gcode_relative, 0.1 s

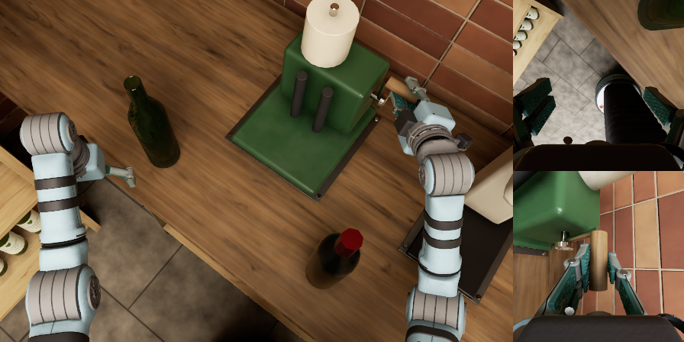R 626 -401 1117, 89 -13 -44, 37 -36 86, 23. L 553 211 1006, 0 0 -100, 0 -100 0, 120. Camera 219 -52 1820, 37 -6 -93, -13 -99 1

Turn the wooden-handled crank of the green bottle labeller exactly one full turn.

T1 G91 G1 X11.1 Y-11.4 Z-1.2 A0.0 B0.0 C0.0 S20.2
T2 G91 G1 X-0.1 Y0.0 Z0.0
